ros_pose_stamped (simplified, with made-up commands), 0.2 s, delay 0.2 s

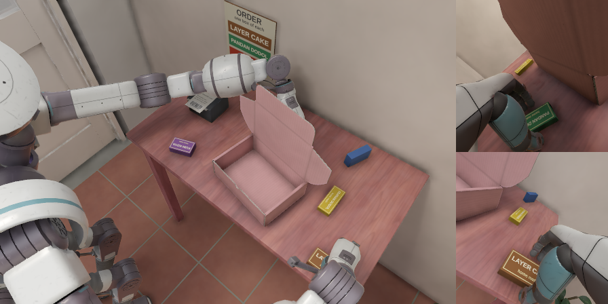R 674 -576 34, 1 1 -100, 96 26 1, 74, tips 22 11 153, 30 106 155, 6 105 155. L 880 -146 26, -1 -7 -100, 11 99 -7, 61, tips 21 -17 153, 30 -99 154, 6 -99 154. Base. Camera 327 -661 964, 29 51 -81, 83 -56 -6
right_pose: {position: {x: 0.6739, y: -0.5761, z: 0.0337}, orientation: {x: 0.607, y: 0.795, z: 0.005, w: 0.000}}
right_gripper: {position: 0.0736}
right_thumb: {thumb_x: 0.0215, thumb_y: 0.0113, thumb_z: 0.1534}
right_index: {index_x: 0.0301, index_y: 0.1056, index_z: 0.1547}
right_middle: {middle_x: 0.0060, middle_y: 0.1049, middle_z: 0.1546}
left_pose: {position: {x: 0.8803, y: -0.1460, z: 0.0264}, orientation: {x: -0.057, y: -0.998, z: 0.033, w: 0.004}}
left_gripper: {position: 0.0610}
left_thumb: {thumb_x: 0.0213, thumb_y: -0.0174, thumb_z: 0.1530}
left_index: {index_x: 0.0297, index_y: -0.0987, index_z: 0.1543}
left_middle: {middle_x: 0.0060, middle_y: -0.0989, middle_z: 0.1543}
base: {forward: 0.0000, left: 0.0000, turn_left: 0.000}

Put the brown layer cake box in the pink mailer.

right_pose: {position: {x: 0.6739, y: -0.5762, z: 0.0306}, orientation: {x: 0.606, y: 0.795, z: 0.005, w: 0.000}}
right_gripper: {position: 0.0740}
right_thumb: {thumb_x: 0.0216, thumb_y: 0.0109, thumb_z: 0.1534}
right_index: {index_x: 0.0300, index_y: 0.1060, index_z: 0.1547}
right_middle: {middle_x: 0.0059, middle_y: 0.1050, middle_z: 0.1545}
left_pose: {position: {x: 0.8798, y: -0.1464, z: 0.0227}, orientation: {x: -0.056, y: -0.998, z: 0.033, w: 0.003}}
left_gripper: {position: 0.0607}
left_thumb: {thumb_x: 0.0213, thumb_y: -0.0177, thumb_z: 0.1529}
left_index: {index_x: 0.0297, index_y: -0.0988, index_z: 0.1545}
left_middle: {middle_x: 0.0060, middle_y: -0.0988, middle_z: 0.1543}
base: {forward: -0.0001, left: -0.0001, turn_left: 0.000}
